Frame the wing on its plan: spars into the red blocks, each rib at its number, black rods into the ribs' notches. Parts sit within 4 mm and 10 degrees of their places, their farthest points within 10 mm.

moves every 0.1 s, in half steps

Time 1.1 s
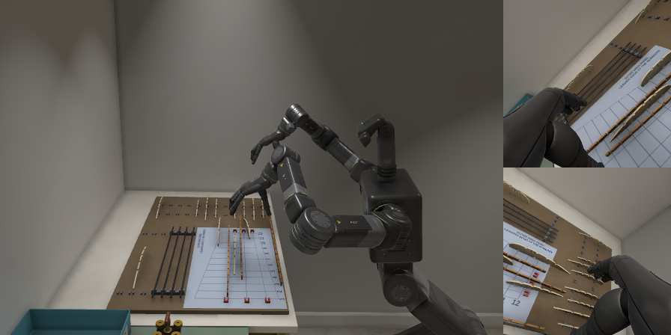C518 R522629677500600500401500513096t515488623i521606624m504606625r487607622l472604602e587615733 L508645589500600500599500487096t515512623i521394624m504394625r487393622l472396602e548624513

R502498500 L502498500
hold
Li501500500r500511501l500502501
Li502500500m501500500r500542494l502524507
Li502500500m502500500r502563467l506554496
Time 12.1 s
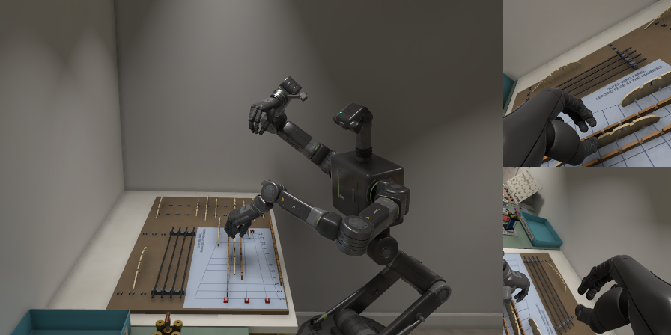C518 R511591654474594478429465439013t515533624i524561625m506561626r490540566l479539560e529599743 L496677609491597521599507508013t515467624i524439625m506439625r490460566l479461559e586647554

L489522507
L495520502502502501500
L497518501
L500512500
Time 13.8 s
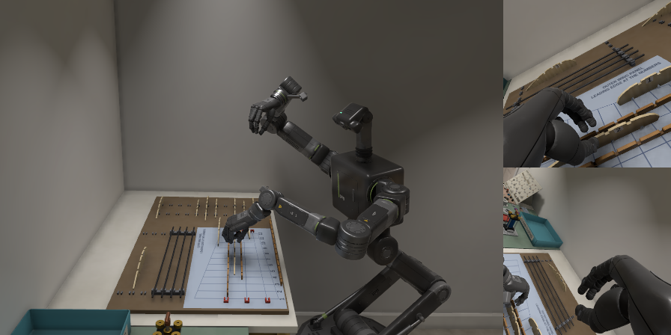C518 R511591654474594478429465439013t515533624i524561625m506561626r490540566l479539560e529599743 L494683610491597522599507507013t515467624i524439625m506439625r490460566l479461559e586650554

L499524502500502500500
L499534502
L502532501
L502520501
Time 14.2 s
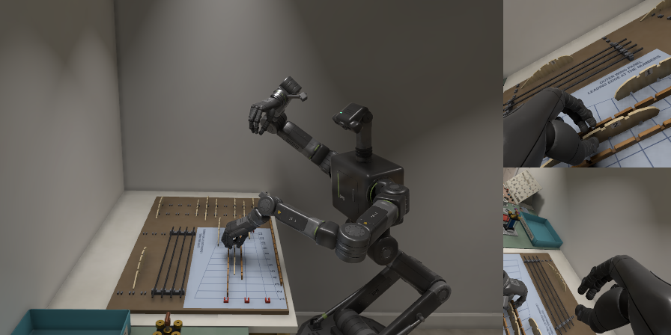C518 R511591654474594478429465439013t515533624i524561625m506561626r490540566l479539560e529599743 L494688610492597522600507506013t515467624i524439625m506439625r490460566l479461559e586653555

hold
hold
hold
Lt500498500i500503500m500502500
Lt500496500i500505500m500504500
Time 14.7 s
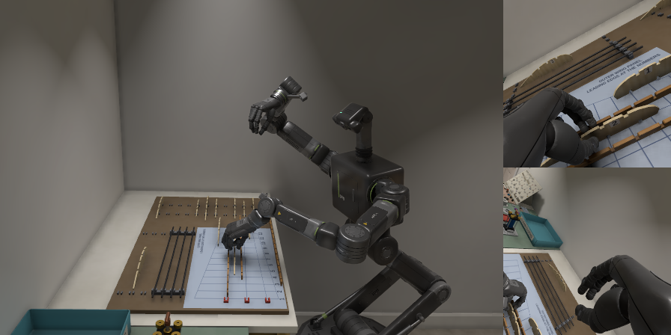C518 R511591654474594478429465439013t515533624i524561625m506561626r490540566l479539560e529599743 L494689610491597522600507506011t515466624i524440625m506440625r490460566l479461559e586654555

Lt500496500i500505500m500504500
Lt500496500i500505500m500505500
Lt500496500i500505500m500505500
Lt500496500i500505500m500505500
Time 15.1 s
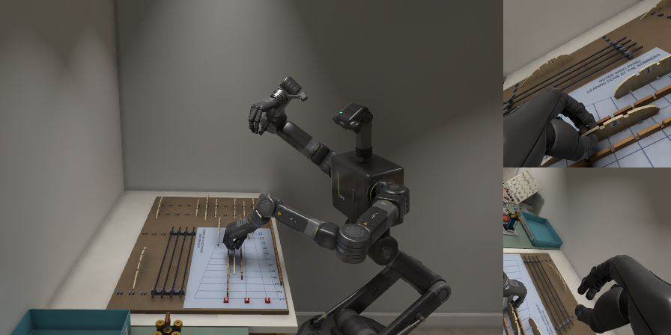C518 R511591654474594478429465439013t515533624i524561625m506561626r490540566l479539560e529599743 L494689610491597522600507506002t515462625i524446626m506446625r490460566l479461559e586653555

Lt500499500i500501500m500501500
Lt501493497i499504498m500502498r500500499l500500499
Lt501485494i498506496m500505496r500500497l500500497
Lt502481492i498509496m499508495l501500497
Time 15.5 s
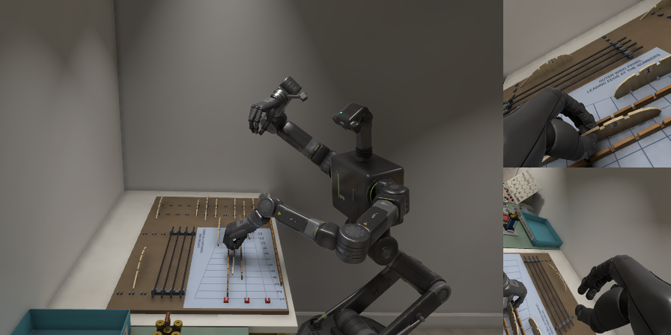C518 R511591654474594478429465439013t515533624i524561625m506561626r490540566l479539560e529599743 L494689610492597522600507506000t515461624i524447625m507446625r490460564l478461557e586653555

L502496501t502483493m499508496r500500497
L502486501r500500497l501499498
L502474501t502484494l501499498
L502464501r500500497l500500498e498478499
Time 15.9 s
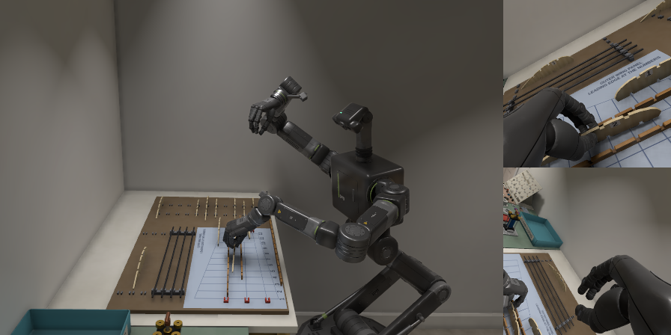C518 R511591654474594478429465439013t515533624i524561625m506561626r490540566l479539560e529599743 L494687610491597522600507506000t515461624i524447625m506446624r490460561l479460555e586653555

L502464501l500500498
L502472501r500499497l500500498
hold
L502496501r500499498l500499498
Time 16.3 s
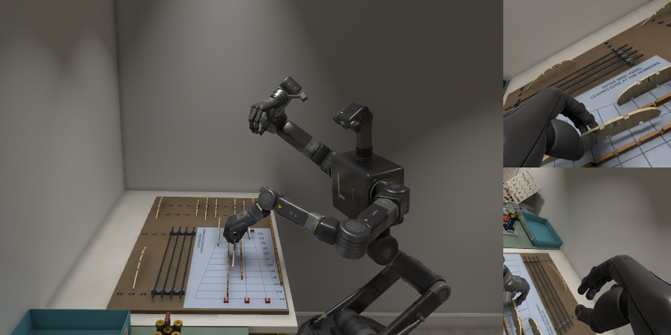C518 R511591654474594478429465439013t515533624i524561625m506561626r490540566l479539560e529599744 L494683610492597522600507506000t515461624i524447625m506446624r490459558l479460553e586650555

hold
hold
L492490491r499499499l500499499
L479482480500498500500
L459470465500496500500
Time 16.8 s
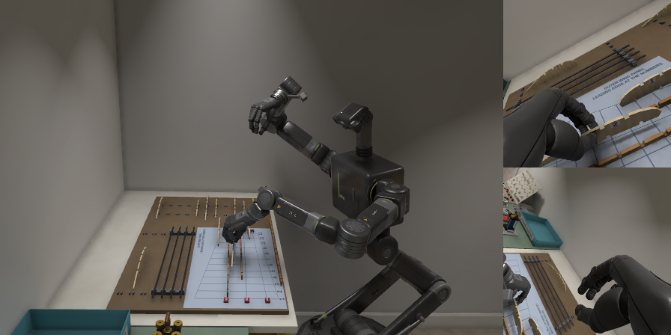C518 R511591654474594478429465439013t515533624i524561625m506561626r490540566l479539560e529599744 L492682609491597522600507507000t515461624i524447625m506446624r490458556l478458551e585649555

L444468453
L432484441501496498500
L427510435503494499500
L437528443
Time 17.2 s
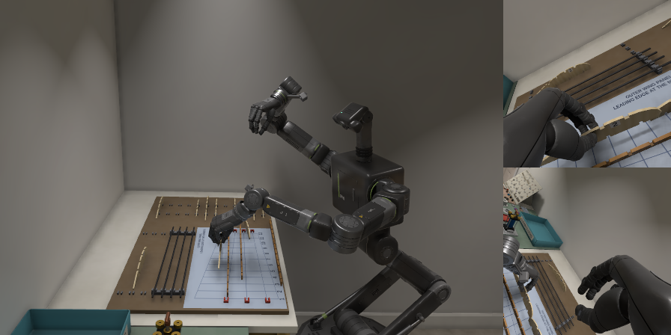C518 R511591654474594478429465439013t515533624i524561625m506561626r490540566l479539560e529599744 L482678600492597522599506509000t515461624i524447625m506446624r490458556l478458551e580648559

L454536457500496500500
L474534476e487508514
L489526488
L499514497
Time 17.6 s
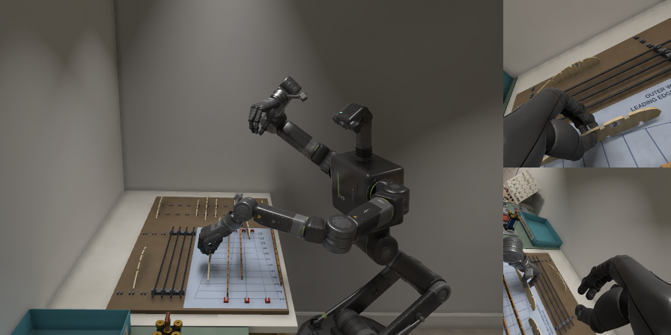C518 R511591654474594478429465439013t515533624i524561625m506561626r490540566l479539560e529599744 L473686592492597523599505511000t515461624i524447625m506446624r490458556l478458551e577650562

hold
hold
hold
L502498501
L502502501
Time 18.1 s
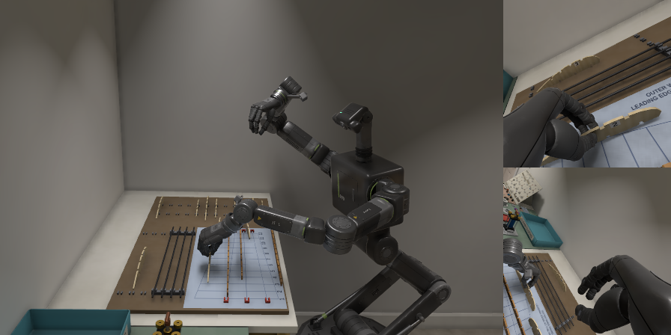C518 R511591654474594478429465439013t515533624i524561625m506561626r490540566l479539560e529599744 L473687592492597523599506511000t515461624i524447625m506446624r490458556l478458551e577650562

L502504501
L504508501
L504508501
L502510501
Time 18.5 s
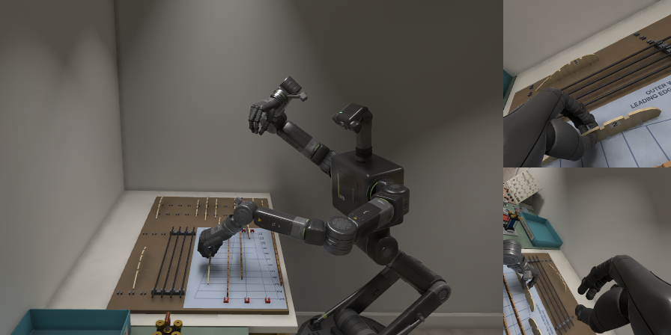C518 R511591654474594478429465439013t515533624i524561625m506561626r490540566l479539560e529599744 L473688592492597522599506511000t515461624i524447625m506446624r490458556l478458551e577651562

L502508501
hold
hold
L502498501
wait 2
Lt501491497i498505498m500504498
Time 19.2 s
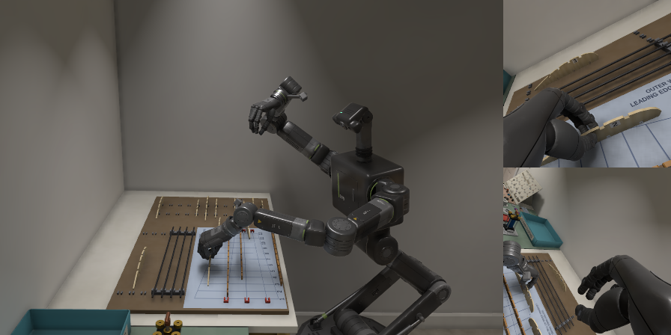C518 R511591654474594478429465439013t515533624i524561625m506561626r490540566l479539560e529599744 L473690592492597523599506511000t515461624i524447625m506446624r490458556l478458551e577652562

Lt500501500i500501500m500501500
Li500499500m500499500
Lt500501500i500498500m500498500
Lt500501500i500497500m500497500
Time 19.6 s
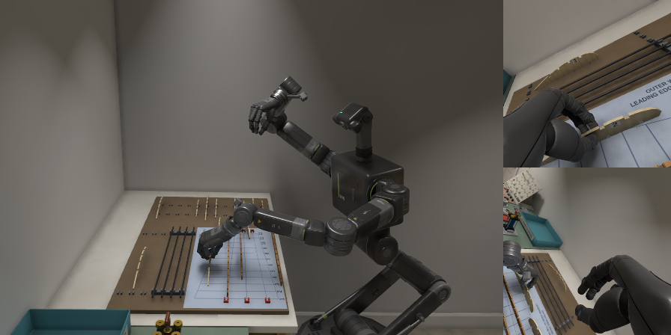C518 R511591654474594478429465439013t515533624i524561625m506561626r490540566l479539560e529599744 L473690592492597523599506511003t515463624i524445625m506444625r490458556l478458551e577652562

Lt500502500i500497500m500497500
Lt500505500i500494500m500496500r500500503l500501503
Lt500503500m500496500r500501504
Lt500502500r501503505l501502506
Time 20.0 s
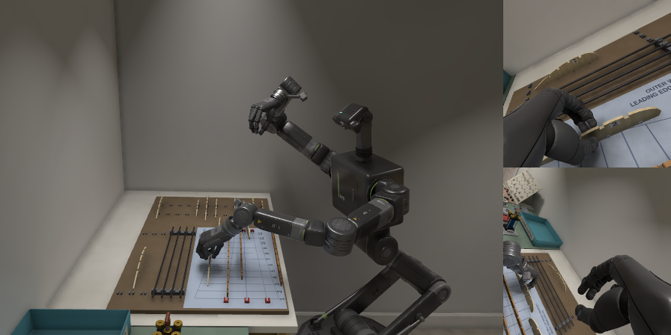C518 R511591654474594478429465439013t515533624i524561625m506561626r490540566l479539560e529599744 L473690592492597523599506511012t515467624i524439625m506440625r490459559l478459554e577652562

Lt500501500r500501505
R504504501500502500500 L502492501r500500504l500500503
R506516502501504498500 L502484501r500499503l500500502
R508534501501508496500 L504470499r500500502l500500502
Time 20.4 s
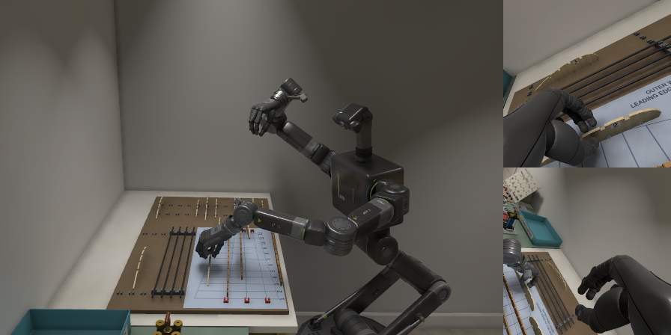C518 R512593654474594478427466440013t515533624i524561625m506561626r490540566l479539560e529599744 L473688592492597523599506511013t515467624i524439625m506439625r490459564l478460558e577651562

R513552500503510497500 L508460501r500500502
R519576500504516495500 L520452498498500499500
R523600501504522493500 L537452496496500499500l501501501
R525616502506526489500 L563462490494500500500
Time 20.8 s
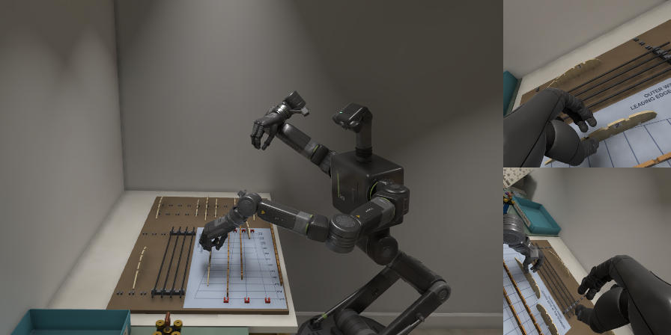C518 R514606654475595482421469447013t515533624i524561625m506561626r490540566l479539560e528602744 L476681592492597521599506511013t515467624i524439625m506439625r490460566l478461559e579648560

R527624501506526489500 L584476489492502499500
R527628501506526489500 L598488487490502499500e569490445
R527628501506526489500 L600494486488502498500e572490449
R527628501506528489500 L602500486488502498500e576492452
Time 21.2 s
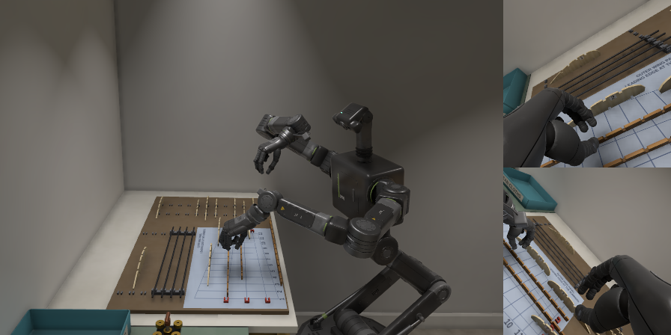C518 R520634654480597491410478462013t515533624i524561625m506561626r490540566l479539560e524607742 L495678589492599514599506510013t515467624i524439625m506439625r490460566l479461560e591646550

R527630501506528489500e481524462 L602504486488504498500e576498458
R525628500504526489500e488510462 L601510488490504499500e579500461
R525628502504526489500e487514458 L601514488490504499500
R524628504502526488500e488514454 L601518488490502499500
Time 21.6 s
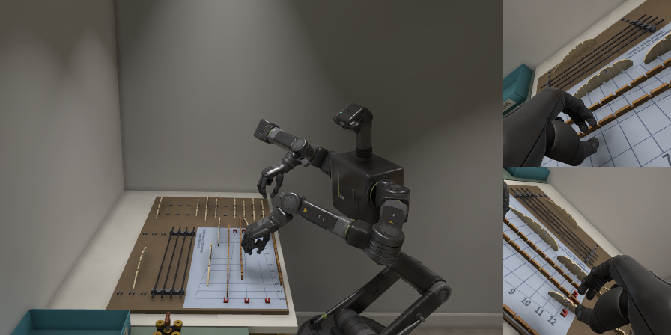C518 R525658654486599496404485478013t515533624i524561625m506561626r490540566l479539560e522610734 L514680586493599507600507507013t515467624i524439625m506439625r490460566l479461560e606646543

R524630504502526488500e487520445 L599520487488502498500
R522622503501524490500 L591522489490502499500
R520610503503520492500 L579524491492502499500
R516588503502516494500 L556526496494502498500
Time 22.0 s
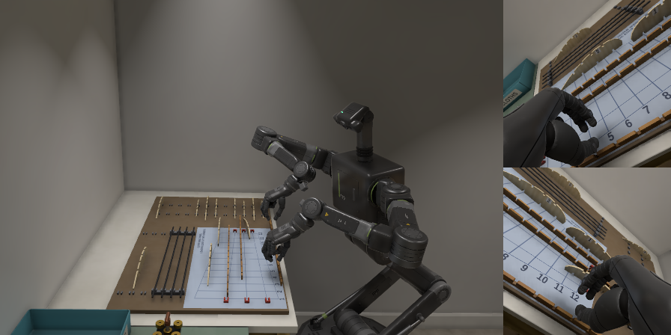C518 R528679655491600499401491491013t515533624i524561625m506561626r490540566l479539560e518617724 L529684583493600502600507506013t515467624i524439625m506439625r490460566l479461560e622646539

R508562503 L530524498
R503538503 L512518502
L503508503
hold
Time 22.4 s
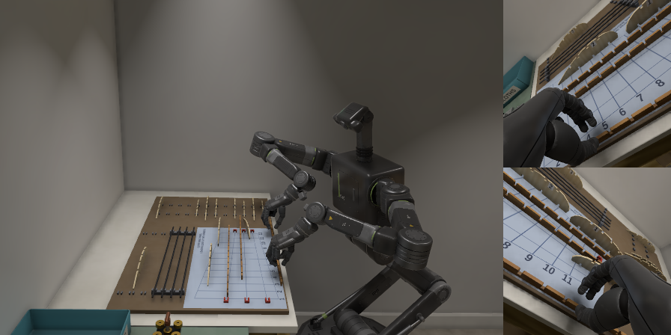C518 R529688655492600500400492495013t515533624i524561625m506561626r490540566l479539560e517622720 L533688583493600500600507505013t515467624i524439625m506439625r490460566l479461560e625647538

hold
R501512504499502497500 L501512503498500499500
R499526504499502496500 L499526502
R499536504 L499536504
R499530502 L499530504
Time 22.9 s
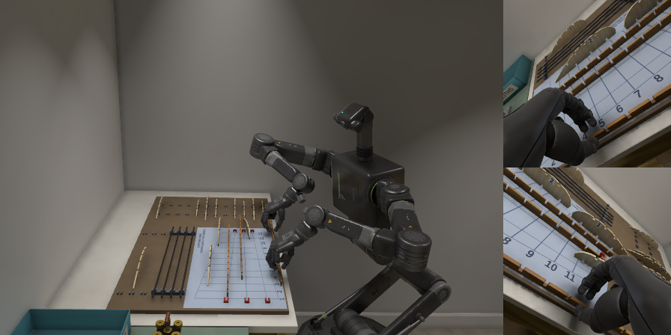C518 R529692655494600500400494496013t515533624i524561625m506561626r490540566l479539560e516625720 L533692583494600500600506505013t515467624i524439625m506439625r490460566l479461560e625648538

R501520503 L501518503
L501506503
hold
hold
hold
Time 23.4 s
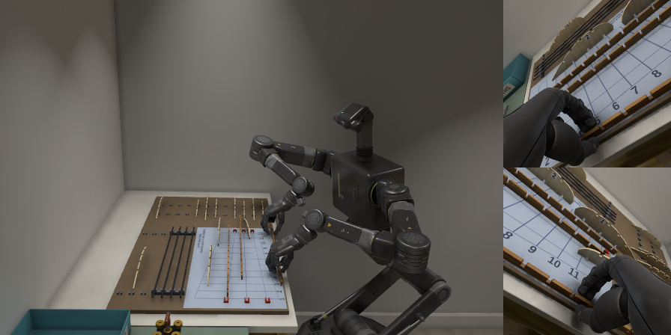C518 R529695655494600500400494496013t515533624i524561625m506561626r490540566l479539560e516626720 L533695583494600500600506505013t515467624i524439625m506439625r490460566l479461560e625650538

hold
R501498504
hold
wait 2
Rt500502500i500497500m500497500 Lt500498500i500503500m500502500
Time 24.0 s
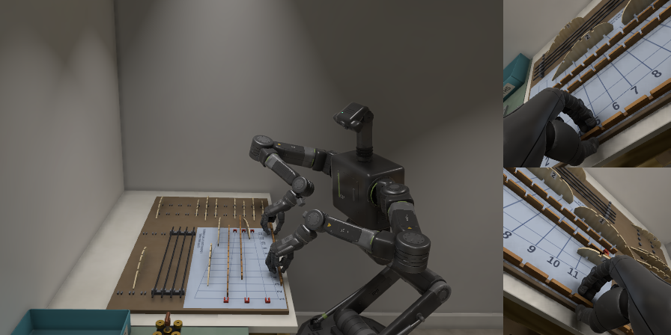C518 R529695655494600500400494496013t515533624i524561625m506561626r490540566l479539560e516626720 L533695583494600500600506505013t515467624i524439625m506439625r490460566l479461560e625650538

Rt500504500i500495500m500494500 Lt500496500i500505500m500504500
Rt500504500i500495500
Rt500504500i500495500m500494499 Lt500496500i499505500m500504500
Rt500504500i500495500m500494500 Lt500497500i499505500m500504500
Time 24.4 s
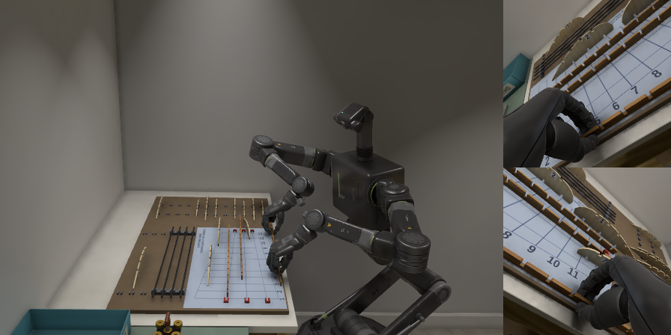C518 R529695655494600500400494496003t515537624i524555626m506555626r490540566l479539560e516626720 L533695583494600500600506505004t515463624i524445626m506444625r490460566l479461560e625650538

Rt500500501i500495500m500497500 Lt500497500i500505500m500504500
Rt500504499i499499499m500499499r500500499l500500499 Lt500501500i500500499m500504500
Rt501509496i499498498m500498497r500500497l500500498 Lt500497499i499502499m500500499
Rt501513495i499497498m500496497l500500497 Lt501492497i499504498m500501498r500500498l500499498
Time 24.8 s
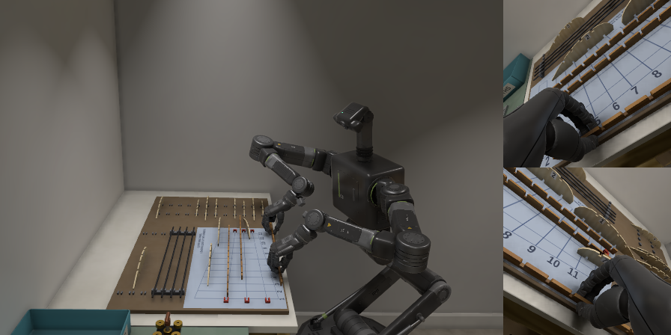C518 R529695655494600500400494496001t515538624i524554625m506554625r490540565l479539558e516626720 L533695583494600500600506505003t515463624i524446625m506446625r490460566l479461560e625650538

Rt501511496r500500497 Lt501487496i499506498m500503498r500500497l500500497
R499496502i499495498m499494498r500500497l501500497 L501496504i499506498r500500497l501500497
R499488502r500500497 L501488504t501490497r500500497l501500497
R501478503r500500497l501501498 L501476504i498507498m499504498r500500497
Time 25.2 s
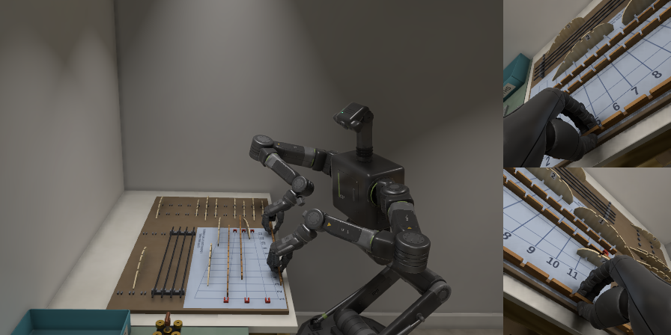C518 R529695655494600500400494496001t515538624i524554625m506554625r491540561l479539555e516626720 L533695583494600499600506505001t515461624i524446626m507445625r490460563l479461556e625649538

R501470503r500500497l500500498 L501468503r500500497l500500498
R502468501 L501468503r500500497l500500498
R502478501r500501498l500500498 L501478503
Lr500499497l500499498
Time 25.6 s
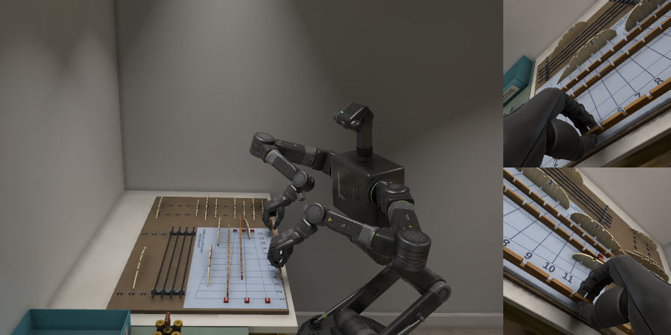C518 R529690655494600500400494496001t515538624i524554625m506554625r491540558l479540553e517623721 L533690583494600500600506505001t515462624i524446626m506446625r490460559l479461554e625648538

hold
Rr499501499l500501499
Lr499499499l500499499
R497494497 L497492497
R488486485m500494497r500501499l500501499 L493486485
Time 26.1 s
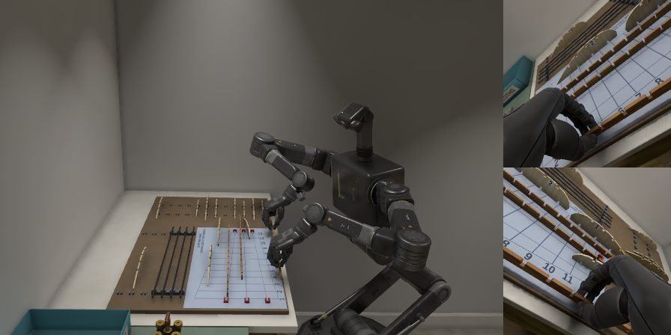C518 R529689655494600500400494496001t515538624i524554625m506554625r490541557l479541552e517623721 L533689583494600500600506505001t515462624i524446626m506446625r490458557l478459552e624648538

R476474466499498502500 L482474466499498502500r500499499l500499499
R463464447499496504500 L473464449499496502500
R452470431499494504500r500501499 L464468433499494504500
R441490419499494504500 L458488420499494504500
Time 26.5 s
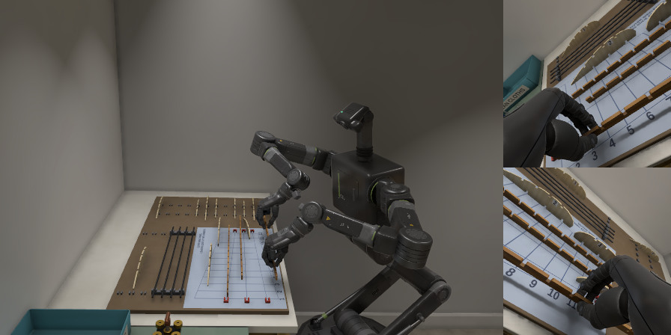C518 R521684644493600499401493493001t515538624i524554625m506554625r490542556l478541551e518621717 L527684572492600499599508508001t515462624i524446626m506446625r490458556l478458551e625646538

R442514421499494504500 L459514423499494504500
R454530436499494504500 L466530438499496504500
R470534458499496504500 L478534461499496504500
R486530480 L489530482
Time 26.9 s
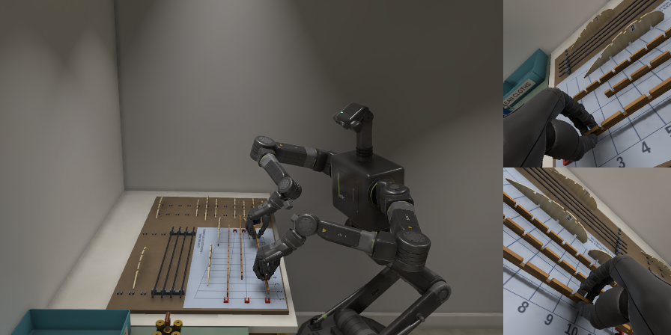C518 R513690632491600499401491490001t515538624i524554625m506554625r490543556l478541551e518624709 L521690561490600499599510511001t515462624i524446626m506446625r490458556l478458551e624648538

R496522494 L498520495e503500499
L502510501
hold
L501498503
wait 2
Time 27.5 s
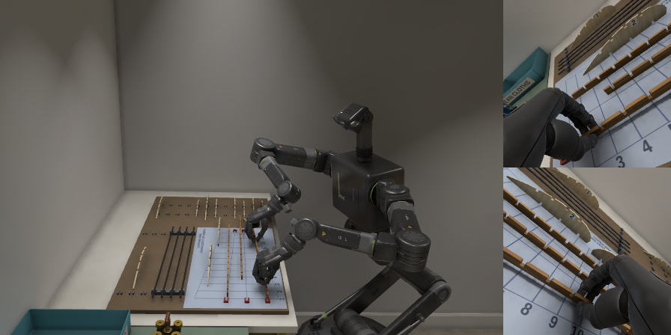C518 R512692632491600499401490490001t515538624i524554625m506554625r490543556l478541551e517626708 L521692560490599498599510511001t515462624i524446626m506446625r490458556l478458551e624648538

R503502503499500502500 L501502504
R503506503 L501506504
R503510503 L501510503
R501510503 L501510503
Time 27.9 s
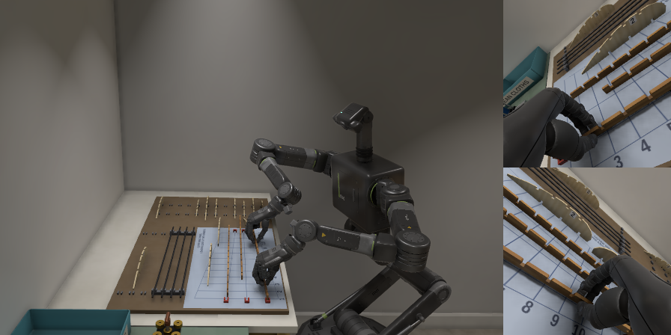C518 R513693632490599499401490490001t515538624i524554625m506554625r490543556l478541551e517627708 L521693560490599498599510511001t515462624i524446626m506446625r490458556l478458551e624649538

R501512503 L501510503
R501510503 L501512503
R501506503
L501500503
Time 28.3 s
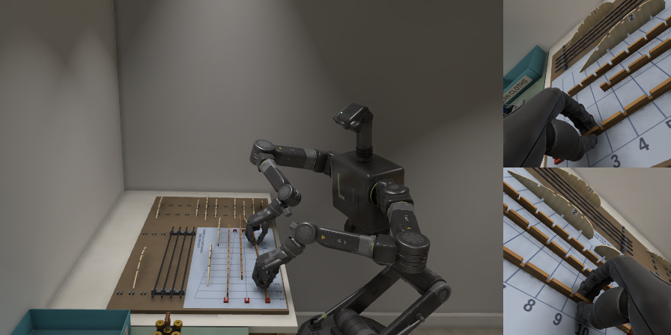C518 R513695632490599499401490490001t515538624i524554625m506554625r490543556l478541551e517628707 L521695560490599498599510511001t515462624i524447626m506446624r490458556l478458551e624649538

hold
hold
R501500503t501505498i499498499m500497498 L501500503t501495499i499503499m500502500
Rt500499500i500499500m500499500 Lt500501500i500501500m500501500
Ri500501500m500501500 Li500499500m500499500
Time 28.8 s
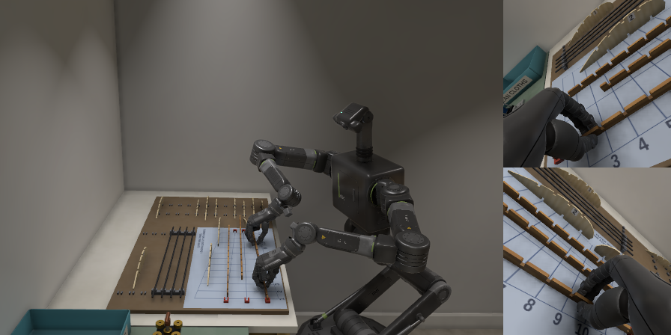C518 R513695632490599499401490490002t515538624i524554625m506554625r490543556l478541551e517628707 L521695560490599498599510511002t515463624i524446626m506446625r490458556l478458551e624649538

Rt500498500i500502500m500502500 Lt500501500i500498500m500498500
R502498501t500498500i500502500m500502500 L501498503t500502500i500498500m500497500
R502494501t500497500i500503500m500503500 L501494503t500503500i500497500m500497500
R501488503t500495501i500503500m500503500 L501484503t500506500i500494500m500496500r500500503l500501503
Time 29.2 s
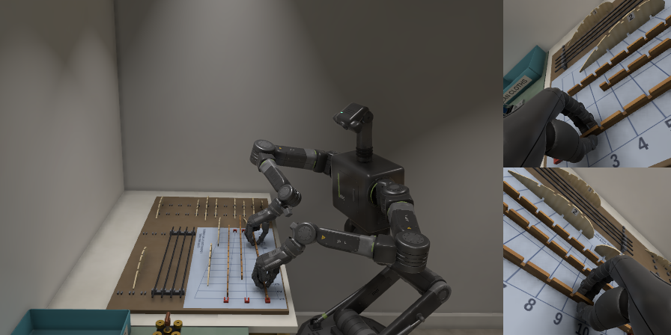C518 R513695632490599499401490490006t515536623i524557625m506557626r490543556l478541551e517628707 L521695560490600498599510511006t514464624i524444626m506443625r490458556l478458551e624649538

R499476502i500503500m500504500r500500501l500500501 L499470502t501507500i500495499r500501504
R498456506t500498500i500503500m500503500r500500503l500499503 L492448510t501502500m500497500r500502507l501502506
R493442508r500499504 L481434523500502500500l500501503
R469442523501504498500r500498506l501498505 L453436552501504498500r500500504l500500503
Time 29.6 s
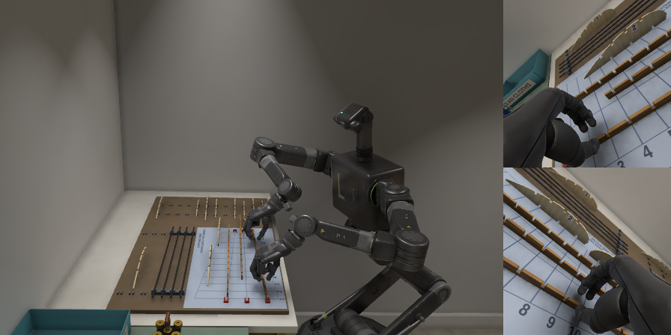C518 R512689632490599499401490490013t515532624i524561625m506561625r490542559l478541553e518624709 L519688562490599498599510511015t515469624i524439625m506439625r490460563l478460556e622647539

R445456538501506496500r500500504l500500503 L430454575501508498500t500499500r500500502l500500502
R431482548499508496500r500500504l500500503 L417486588501508496500r500500502e394496531
R434508545499506496500t500500501l500500502 L423512582499506497500e404502535
R455524531 L446530558499504497500r500500501l501500501
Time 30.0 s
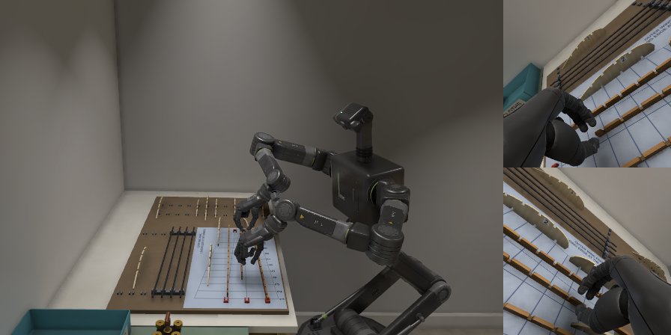C518 R501684640492600499400492494013t515532624i524561625m506561625r490541564l478540557e517623719 L505684576492600499600508506014t515468624i524439625m506439625r490460565l478460558e604646544

R480528516500502500500r500499502l500500501 L473534531r500500501
R496516505l501500501 L492522510l501501501
hold
hold
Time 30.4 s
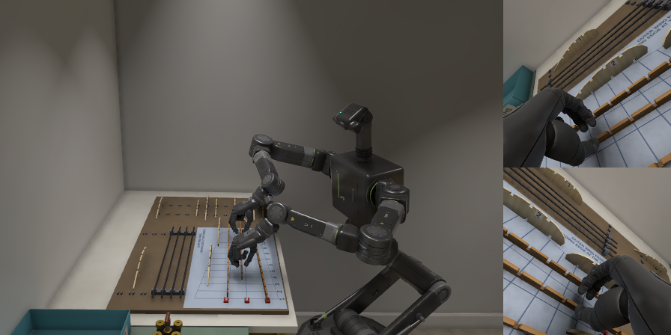C518 R498688641493600499400493495013t515532625i524561625m506561625r490540566l479540559e516625720 L502688580493600499600507505014t515468624i524439625m506439625r490460566l479461559e600649546

Rl500499501
hold
R501506503501500498500 L501504503
R501520503 L501516504501500498500
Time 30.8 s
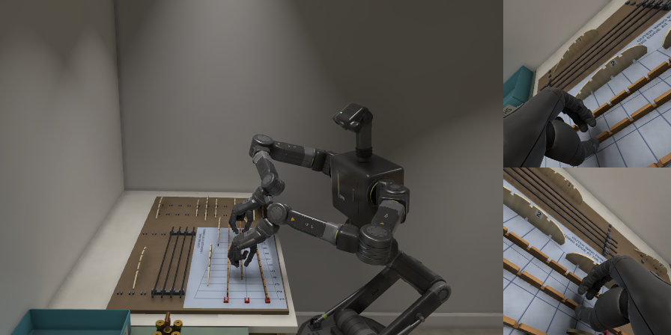C518 R498689642493600500400493495013t515532625i524561625m506561625r490540566l479539560e516625720 L501689580493600499600507505014t515468624i524439625m506439625r490460566l479461559e600649546

R501530503501500498500 L501528504
R499532502501500498500 L499532504501500498500
R499524502 L502524501
L502510501
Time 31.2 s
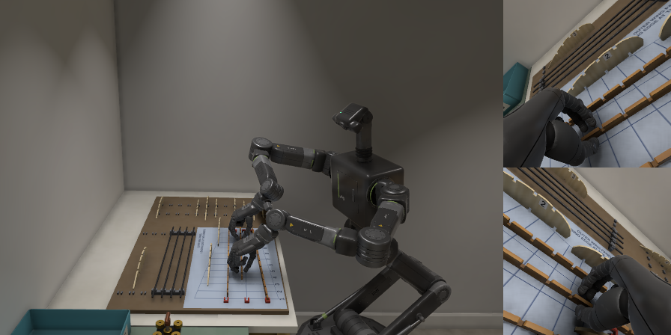C518 R498695642494600500400494495013t515532625i524561625m506561625r490540566l479539560e516629720 L501695580494600500600506505014t515468624i524439625m506439625r490460566l479461559e599651546

L502502501500500500500
L501498503
R501498503
Rt500504500i500498500m500497500 Lt500498500i500502500m501502500
Rt500506500i500496500m500495500 Lt500496500i500504500m501504500
